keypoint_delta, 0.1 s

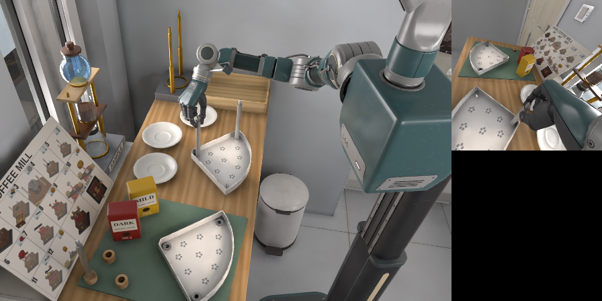R -49 824 1004, 18 97 -19, -69 -1 -73, 2, tips 15 35 124, 16 61 125, 7 44 71, -10 40 63, -21 39 57. Base. Camera 993, 4 69 73, 100 -5 0

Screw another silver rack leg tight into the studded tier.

R506500506487500482488500496t501513496i502487496m500500498r500500498l500500499 B500500500
